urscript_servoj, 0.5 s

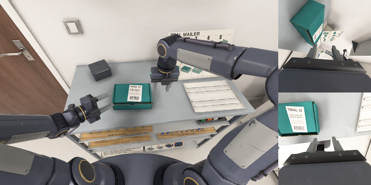R joints -19 21 7 96 -22 73 31, 426 -104 1033, 1 0 -100, 6 -100 0, 50. L joints 32 6 8 146 97 53 -56, 377 135 1013, 66 -71 -25, 37 3 93, 50. Torso joints 485. Base. Head 0 52. Camera 47 0 1492, 61 0 -79, 0 -100 0
servoj([-0.3281, 0.3703, 0.1307, 1.6743, -0.3803, 1.2751, 0.5364]) # right
rq_move(138) # right
servoj([0.5581, 0.1053, 0.1476, 2.5427, 1.6987, 0.9208, -0.9829]) # left
rq_move(139) # left
set_torso([0.485])
set_base([0.000, 0.000, 0.0000])
set_head([-0.0011, 0.9078])

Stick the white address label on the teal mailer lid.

halt
